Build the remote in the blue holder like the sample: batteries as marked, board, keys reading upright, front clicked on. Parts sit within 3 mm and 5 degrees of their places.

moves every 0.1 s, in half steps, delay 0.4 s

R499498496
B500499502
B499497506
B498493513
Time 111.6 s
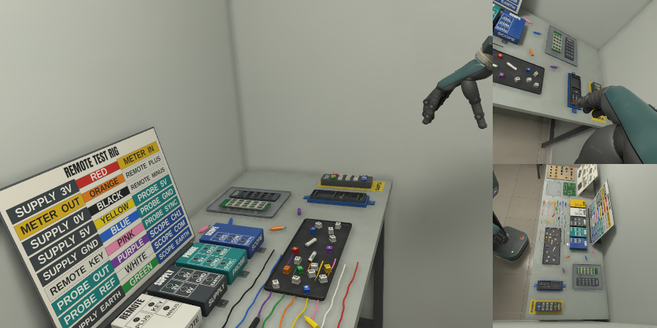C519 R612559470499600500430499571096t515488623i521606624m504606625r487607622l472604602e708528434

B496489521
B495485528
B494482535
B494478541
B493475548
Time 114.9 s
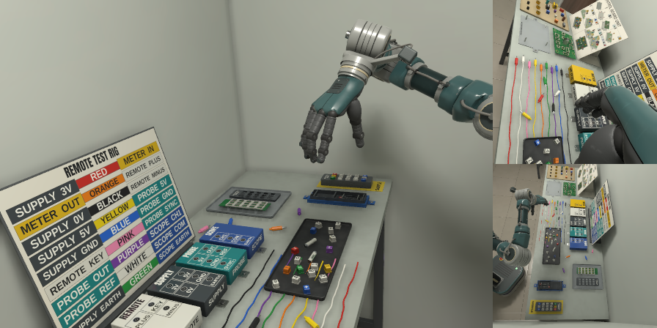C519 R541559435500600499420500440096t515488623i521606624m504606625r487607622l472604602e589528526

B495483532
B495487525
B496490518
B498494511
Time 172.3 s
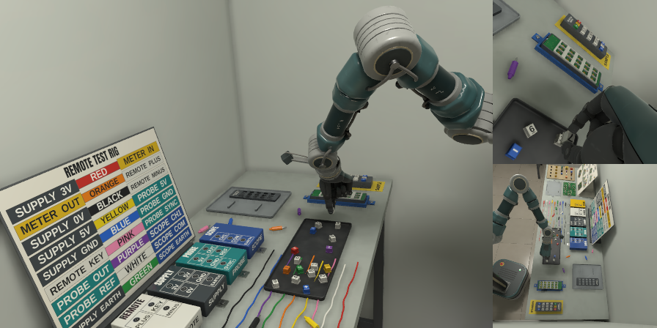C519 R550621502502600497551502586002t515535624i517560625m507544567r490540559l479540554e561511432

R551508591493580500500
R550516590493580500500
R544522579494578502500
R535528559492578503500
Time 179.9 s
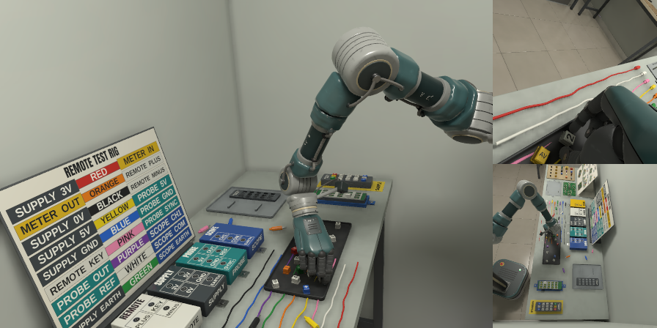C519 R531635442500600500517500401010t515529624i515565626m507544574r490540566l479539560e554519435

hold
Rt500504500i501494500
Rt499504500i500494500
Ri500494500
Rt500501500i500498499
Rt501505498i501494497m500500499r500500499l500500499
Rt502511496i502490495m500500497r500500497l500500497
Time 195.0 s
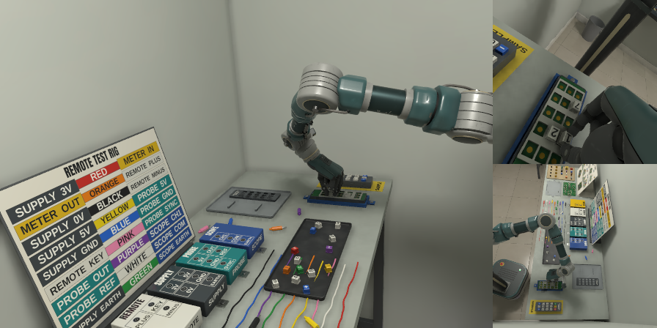C519 R557631546501599511590504456004t516533624i516557625m507545563r490543556l478542551e541536483

Rt500499500i500499500
Ri500501500
Rt500499500i500502500
Rt500499500i499503500
Rt500498499i499504500
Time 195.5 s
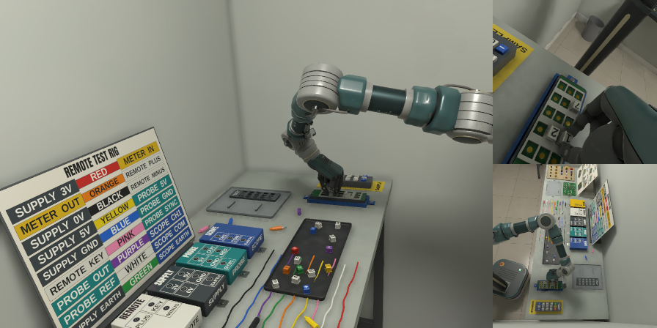C519 R557631546501599510590504456004t516532624i516558625m507545563r490543556l478542551e541536483

Rt500497500i499506501
Ri499506501
Rt500499500i499507501
R504500499i499507501
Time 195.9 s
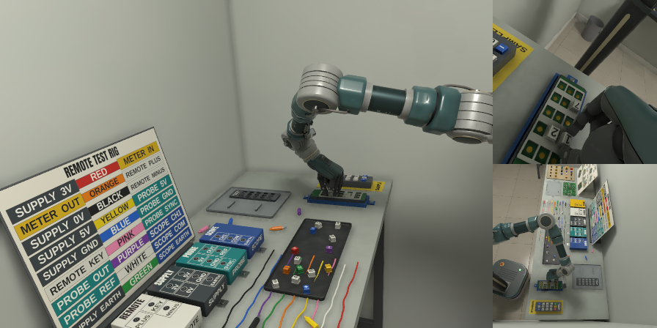C519 R557631546501599510590504456007t515530625i516558624m507545563r490543556l478542551e541536483

R504494499
R503482500t500501500i499505501
R499470496500496500500m500500501r500500501l500500501
R495460486498490501500i500499500m500498504r500498504l501498503
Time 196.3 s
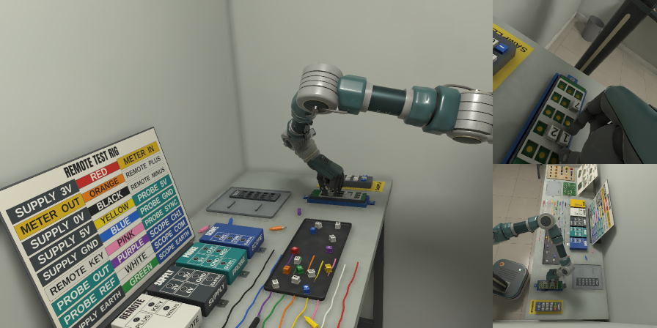C519 R557631546501599510590504456011t515527625i516560624m507545563r490543556l478542551e541536483

R488458462497484500500m500497506r500499503l501497504
R474464430497480500500m500499505r500498506l500499504
R460474400497478500500m500500503r500499505l500500502
R450482379497476500500m500500502r500500504l500500502
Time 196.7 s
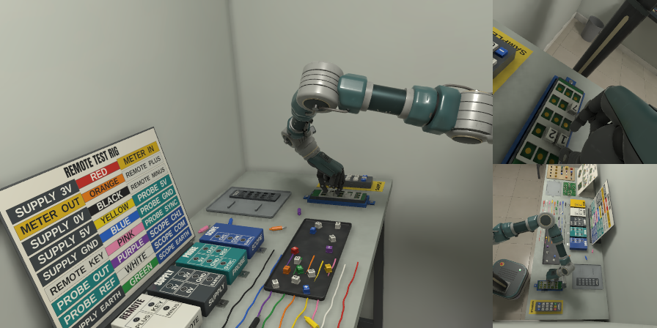C519 R557628546501600510590504456013t515528624i515567625m507545563r490543556l478542551e541535482

R445488369497476500500m500500502r500500502
R443492366496476501500m500500502r500500502l500500502
R445496365494476499500m500500502r500500502
R445500365494476499500m500500502l501500502
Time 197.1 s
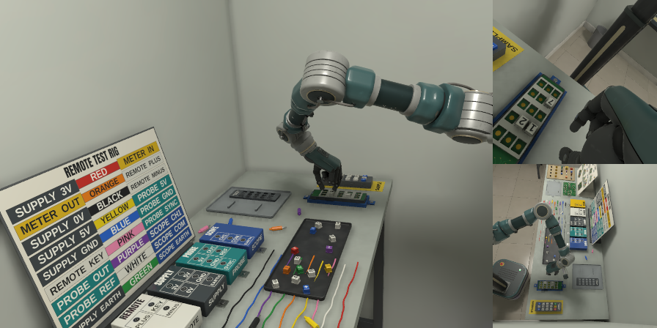C519 R552621534499600508595503468011t515528624i515566625m507543568r490540562l478540556e542528468

R445502365494476499500m500500502e527498424
R444504363494476499500m500500502e527502431
R445508365496476501500m499500502l500499501e523512439
R445514365497476500500m499501502e521522443
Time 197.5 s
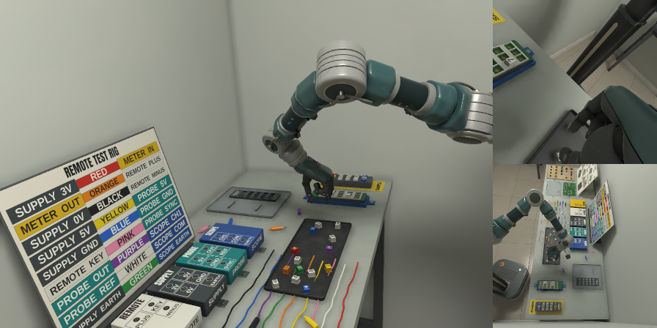C519 R540619507499600506599502485011t515528624i515566625m507543571r490540565l478540558e547524447

R449518374496476498500
R454522388494476499500m500501501
R467528416494478499500
R479532446497484500500
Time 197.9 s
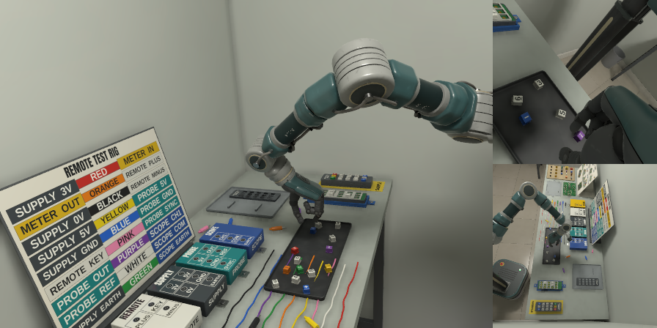C519 R529620480499600503600501502011t515528624i515565625m507543573r490540566l479540559e553524431

R489528471497490500500
hold
R502504499498498501500
hold
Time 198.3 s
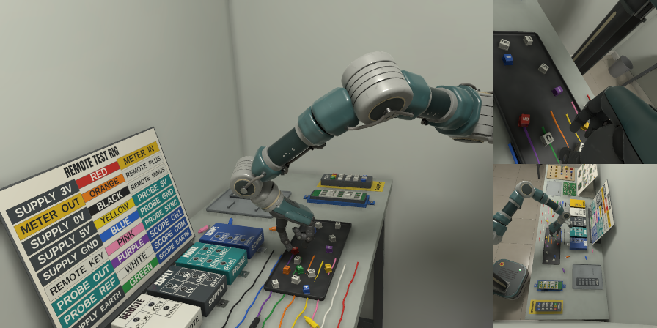C519 R519625457500600501598500518011t515528624i515565625m506543574r490540566l478539560e555530423

R503498500
hold
hold
hold
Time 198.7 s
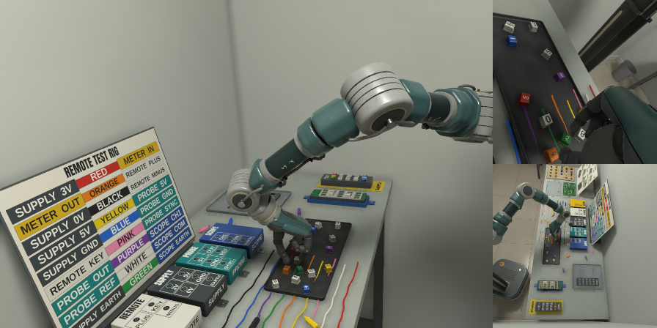C519 R517629454500600500597500522011t515528624i515565625m506543574r490540566l478539560e555533422

R503496500
hold
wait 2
R516510498
R528520495
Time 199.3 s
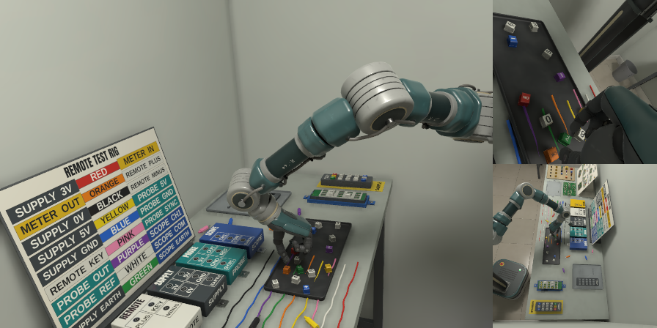C519 R517629454500600500597500523011t515528624i515565625m506543574r490540566l478539560e555533421

R525524494
R512522496
R503520500
R501516502
R503508500
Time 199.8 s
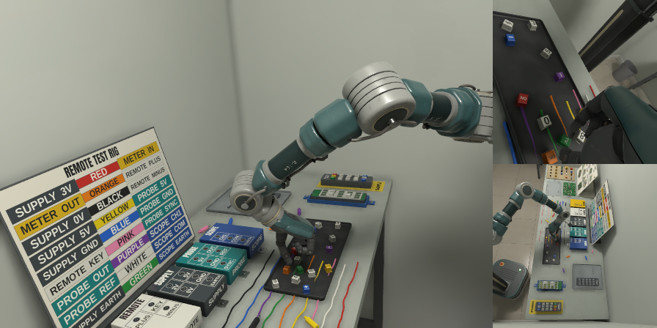C519 R520631453500600500597500523011t515528624i515565625m506543574r490540566l478539560e556533420

hold
hold
hold
Rt500503500i500498500
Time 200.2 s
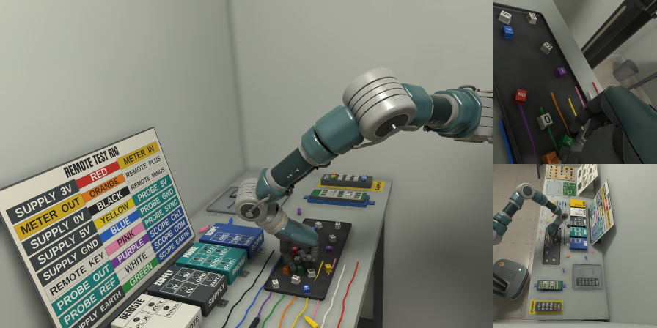C519 R521635453500600500597500522011t515528624i515565625m506543574r490540566l478539560e555536420

Rt499505500i500496500
Ri500496500
Rt500504500i501495500
Rt500504500i500495500
R503500500t500504500i500495500
